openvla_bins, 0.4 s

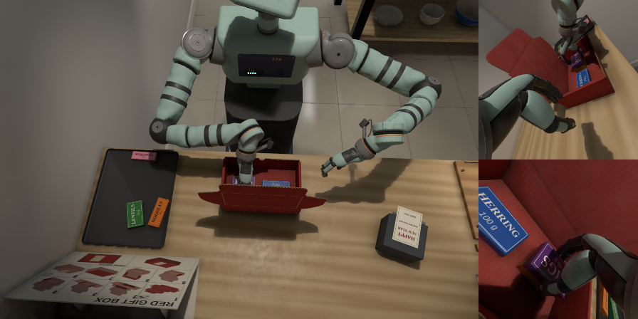R 17 82 1087, -12 43 90, -7 90 -44, 51, tips 13 8 105, 18 71 105, 3 71 105. L 293 31 990, -10 48 87, 92 -28 26, 40, tips 13 -13 105, 18 -65 105, 4 -66 105. Base. Camera 1924, -3 -44 -90

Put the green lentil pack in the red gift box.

95 102 78 128 140 149 231 128 118 128 128 139 128 128 138 128 128 128 128 128 128 128 127 128 128 128 128 128 128 128 128 128 128 128 128
